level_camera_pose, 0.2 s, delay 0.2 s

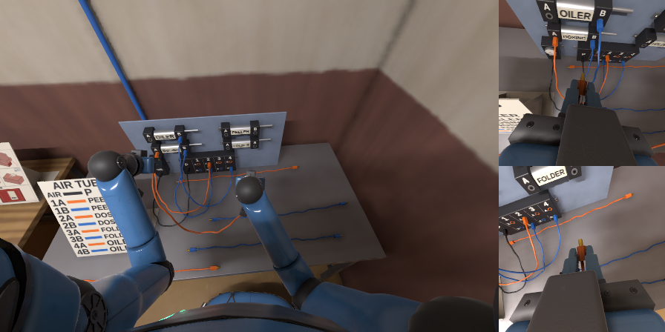R 6 617 421, 3 76 65, 100 1 -5, 16. L -336 534 437, 2 76 64, 100 0 -4, 16. Base. Camera 1638, 0 78 63, 100 0 0
R501654355503576565600501495016 L416634359502576564600500496016 B500500500

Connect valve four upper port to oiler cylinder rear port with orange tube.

R501654356503576565600500495000 L416634360502577564600500496000 B542508577
